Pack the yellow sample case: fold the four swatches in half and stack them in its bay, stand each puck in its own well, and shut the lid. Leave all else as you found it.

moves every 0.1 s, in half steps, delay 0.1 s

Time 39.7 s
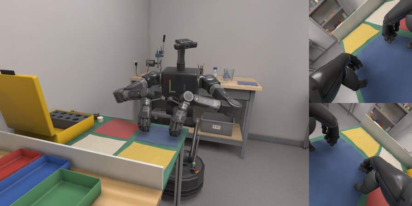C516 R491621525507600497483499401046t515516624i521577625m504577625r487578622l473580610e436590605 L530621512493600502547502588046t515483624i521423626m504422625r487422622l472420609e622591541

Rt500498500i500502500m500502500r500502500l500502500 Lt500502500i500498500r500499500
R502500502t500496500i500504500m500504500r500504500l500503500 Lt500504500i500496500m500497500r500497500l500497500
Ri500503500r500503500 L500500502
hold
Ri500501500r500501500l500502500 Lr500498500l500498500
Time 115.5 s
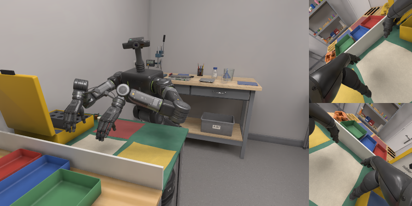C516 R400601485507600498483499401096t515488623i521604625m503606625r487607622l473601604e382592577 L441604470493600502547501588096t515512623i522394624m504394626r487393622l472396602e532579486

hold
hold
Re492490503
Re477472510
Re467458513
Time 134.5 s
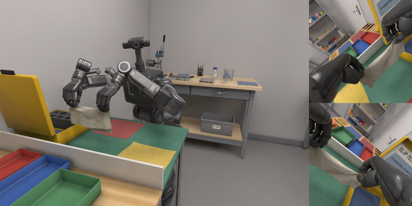C516 R397573491499600493470493405000t516545622i520559625m504558625r488555622l472556609e371562581 L437573477486599502558506581000t516455622i521442625m504443623r488446622l473444609e524568484

R495486510500504502500t501511495m500494498 L495486510
R497494506l500499500
Rt501512495
Ri499490496r500499499
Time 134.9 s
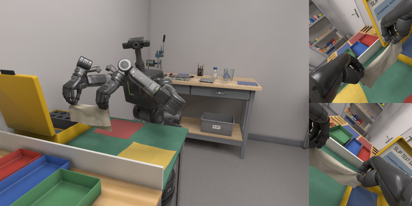C516 R396571493498600493468493406000t516544622i521559625m504558625r488554622l472555609e371561581 L436571478485599503559507580000t516455622i521442625m504443623r488446622l473444609e524567484

hold
hold
Rm500494497
hold
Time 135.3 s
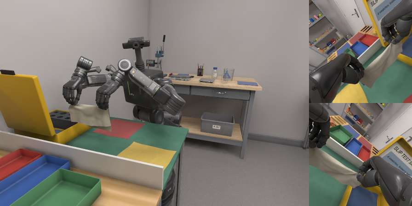C516 R396572493498600493468493406000t516545622i520559625m504558626r488553621l472555609e371561581 L436571478485599503559507580000t516455622i521442625m504443623r488446622l473444609e524567484

hold
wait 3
Re505512494
Re514536485
Re525554474
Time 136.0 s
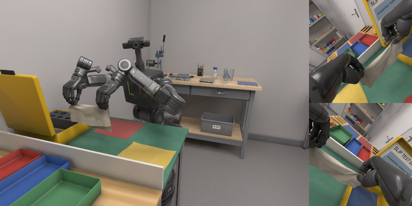C516 R396572493498600493468493406000t516545622i520559625m504558625r488553621l472555609e372564580 L436571478485599503559506580000t516455622i521442625m504443623r488446622l473444609e524568484

R500498502e533560471
Re537556472
Re541550472
Re545548472 L500498504
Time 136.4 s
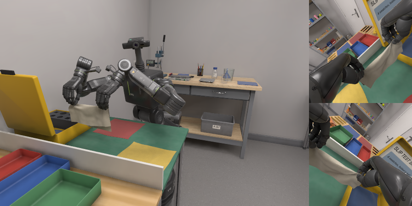C516 R396572492498600493468493406000t516545622i520559625m504558625r488553621l472555609e379575574 L436571478485599503559506580000t516455622i521442625m504443623r488446622l473444609e524568483

Re540538478
hold
hold
hold
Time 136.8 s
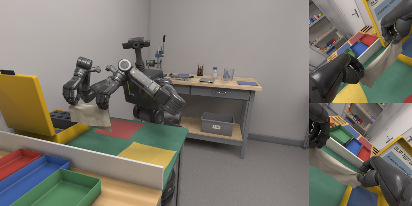C516 R396572492498600493468493406000t516545622i520559625m504558625r488553621l472555609e384580571 L436571478485599503559507580000t516455622i521442625m504443623r488446622l473444609e524568484

R483496508e485498511 L483498508
R466498515e467492523 L466498515
R454498519e457488532 L454498519
R450498521e456484536 L452496521
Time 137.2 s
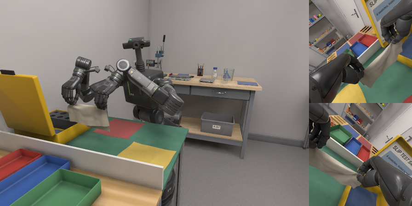C516 R391572494498600493468493406000t516545622i520559625m504558625r488553621l472555609e379578575 L430572480485599503559506580000t516455622i521442625m504443623r488446622l473444609e518567483

R450496521e456484538 L452496521
R449496523e458482540 L450496521
R447498523e457484542 L447498523
R445496525e461484542 L445496525
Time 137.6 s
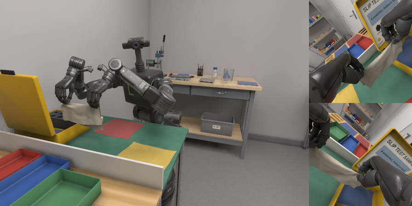C516 R382572498498600493468493406000t516545622i520559625m504558625r488553621l472555609e370575583 L421572483485599503559506580000t516455622i521442625m504443623r488446622l473444609e507566484

R443500524e468492537 L443498526
R443496524 L443496524
R445498525 L445498525
R445498527 L445496525
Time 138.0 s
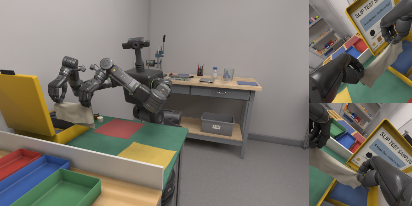C516 R370572502498600493468493406000t516545622i520559625m504558625r488553621l472555609e364574589 L410571488485599503559506580000t516455622i521442625m504443623r488446622l473444609e496564486

R445498527 L447498527
R447498525498500500500 L449498527
R449498525 L449498525
R451498525 L451498525
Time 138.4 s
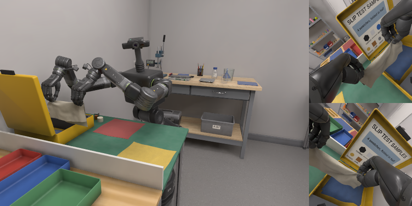C516 R357572508498600493468492406000t516545622i520559625m504558625r488553621l472555609e361574595 L397572494485599503559506580000t516455622i521442625m504443623r488446622l473444609e485563490

R453498525 L453498525
R457500524 L457498524e462488520
R459498524 L460498522e464488520
R462496522 L464496522e466490521
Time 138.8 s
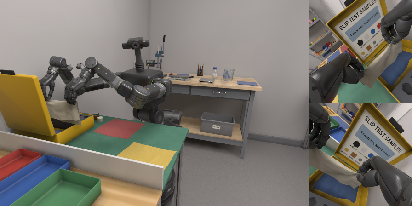C516 R349572512498600493468492406000t516545622i520559625m504558625r488553621l472555609e358574600 L388572498485599503559506580000t516455622i521442625m504443623r488446622l473444609e477560494

R466498523 L466498523e466494521
R468498521 L468498521
R470498521 L472500521
R474498519 L474498519
